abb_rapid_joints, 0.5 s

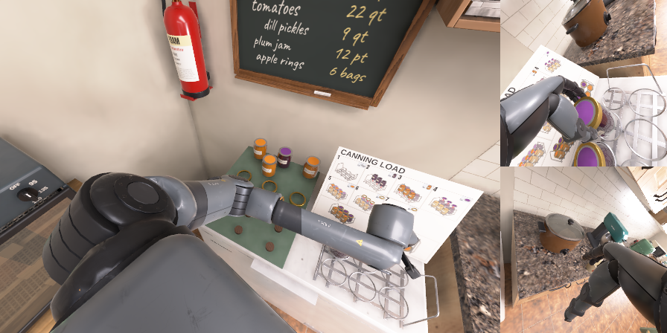R joints 75 134 -76 115 -90 57 -140, 430 -500 442, 2 -1 -100, 82 -57 2, 96, tips 17 -13 122, 29 106 123, 6 107 125, -18 107 121. L joints 42 17 -66 97 18 -69 48, 512 -129 168, 0 1 -100, -84 55 1, 64, tips 16 -7 124, 27 -87 125, 6 -88 124, -13 -42 56. Torso joints 838. Base. Camera 111 50 741, 50 43 -75, 65 -76 0
T_ROB_R: MoveAbsJ [75.0,134.3,-76.2,114.9,-90.3,57.0,-139.6], vmax, fine, tool0;
T_ROB_R: g_MoveTo 96.0;
T_ROB_R: Set_thumb [16.8,-12.7,121.9];
T_ROB_R: Set_index [29.1,106.0,123.5];
T_ROB_R: Set_middle [5.6,107.0,124.6];
T_ROB_R: Set_ring [-18.0,106.8,121.1];
T_ROB_L: MoveAbsJ [41.9,16.9,-66.2,96.9,17.7,-69.0,48.3], vmax, fine, tool0;
T_ROB_L: g_MoveTo 64.3;
T_ROB_L: Set_thumb [16.3,-7.0,123.6];
T_ROB_L: Set_index [27.3,-87.5,124.7];
T_ROB_L: Set_middle [5.6,-88.2,124.3];
T_ROB_L: Set_ring [-13.5,-42.2,56.4];
Set_torso [838.2];
Set_base [0.0,0.0,0.0];

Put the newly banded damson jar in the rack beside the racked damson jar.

T_ROB_R: MoveAbsJ [75.1,134.4,-76.2,115.1,-90.2,56.9,-139.6], vmax, fine, tool0;
T_ROB_L: MoveAbsJ [41.2,16.8,-66.5,95.8,17.4,-67.6,48.2], vmax, fine, tool0;
T_ROB_L: g_MoveTo 49.5;
T_ROB_L: Set_thumb [19.4,-41.0,118.6];
T_ROB_L: Set_index [26.3,-70.1,123.8];
T_ROB_L: Set_middle [5.6,-69.8,121.2];
T_ROB_L: Set_ring [-13.4,-42.2,56.4];
